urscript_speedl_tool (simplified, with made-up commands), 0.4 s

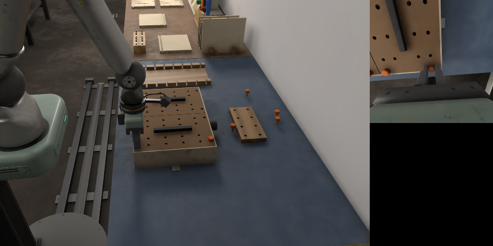R -133 616 717, 0 100 0, 12 0 -99, 17. Base. Camera 1458, 1 60 80, 100 -1 0

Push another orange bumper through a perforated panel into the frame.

speedl(in_tool([0.003, 0.000, -0.008, 0.00, 0.00, 0.00]), a=5)
rq_move(180)
set_base([0.000, 0.000, 0.000])
